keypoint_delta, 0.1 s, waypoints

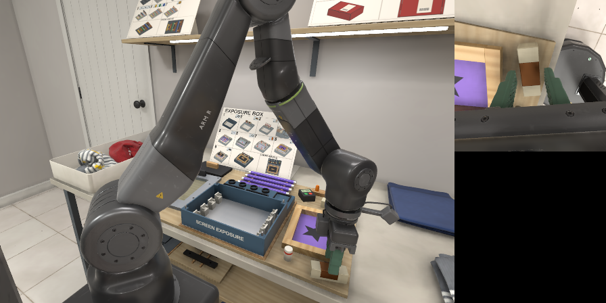R 242 427 437, 0 100 0, -23 0 -97, 37. Base. Camera 1286, 0 34 94, 100 0 0

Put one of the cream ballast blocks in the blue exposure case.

R500500500499501500499500501 B500500500
